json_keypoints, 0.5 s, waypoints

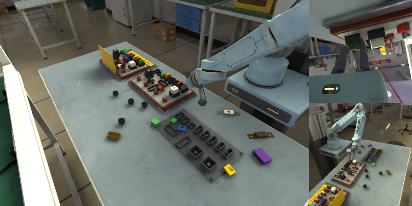R 411 -154 58, 3 -68 -74, 100 1 3, 31. Base. Camera 871 320 533, -41 -64 -65, -81 58 -6
{"arm": {"points": [407.5, -72.8, 146.2, 385.3, -154.2, 57.2, 436.1, -153.8, 58.6]}, "base": [0.0, 0.0, 0.000]}

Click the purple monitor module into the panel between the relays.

{"arm": {"points": [412.9, -67.5, 161.3, 385.3, -149.4, 72.8, 445.4, -148.5, 73.6]}, "base": [0.0, 0.2, 0.000]}
